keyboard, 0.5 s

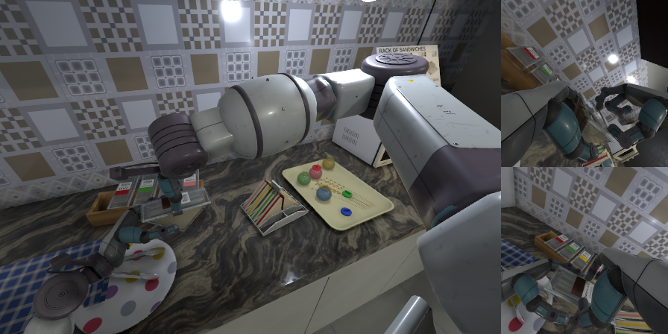R -202 385 392, -7 100 -3, -40 0 92, 26, tips 24 27 134, 26 90 136, 9 56 79. L -223 427 383, 93 -2 38, 38 1 -93, 83, tips 22 -6 153, 30 -109 155, 5 -109 155. Base. Head -34 35. Camera 596, 0 57 82, 100 0 0

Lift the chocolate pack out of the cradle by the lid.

R> x15 thumb 1 0 -1 L> d1 x10 thumb 0 -6 0 index 0 4 0 middle 0 5 0
